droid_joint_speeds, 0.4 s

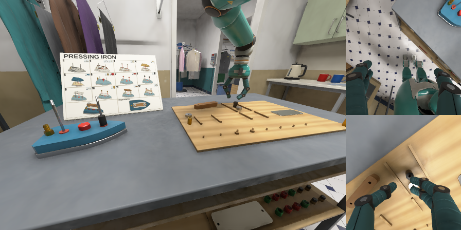R joints 101 54 124 71 75 75 -119, 279 -718 72, -1 1 -100, -95 -32 0, 28, tips 0 -23 145, 12 22 147, -12 22 146. L joints 102 64 -44 119 -62 112 -4, 338 155 308, 0 -1 -100, 0 -100 1, 126, tips 0 75 145, 12 -74 147, -12 -74 147. Torso joints 466. Base. Head -52 23. Camera 165 -73 211, 57 -72 -39, -78 -62 0

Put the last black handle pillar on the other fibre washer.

[-0.08, 0.11, 0.04, -0.16, 0.00, 0.02, -0.03, 0.78, 0.000, 0.000, 0.000, 0.000, 0.000, 0.000, 0.000, 0.000, 0.000, 0.00, 0.00, 0.00, 0.00, 0.00, 0.00, 0.00, 0.00, 0.000, 0.000, 0.000, 0.000, 0.000, 0.000, 0.000, 0.000, 0.000, 0.000, 0.000, 0.000, 0.000, 0.00, 0.00]
